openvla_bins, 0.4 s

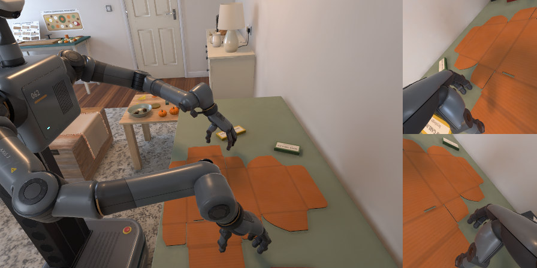R 96 282 627, -11 88 47, 93 -7 36, 73, tips 17 2 123, 28 91 125, 6 92 125, -17 92 121. L 73 38 1016, -10 81 57, -95 -26 20, 73, tips 17 -2 123, 28 -91 125, 6 -92 125, -17 -92 121. Base. Camera 1406, -6 -84 -53

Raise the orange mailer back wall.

129 145 139 129 119 122 194 128 128 128 128 128 128 128 128 128 128 128 128 128 146 140 128 128 128 194 128 128 128 128 128 128 128 128 128 128 128 128 128 128 128
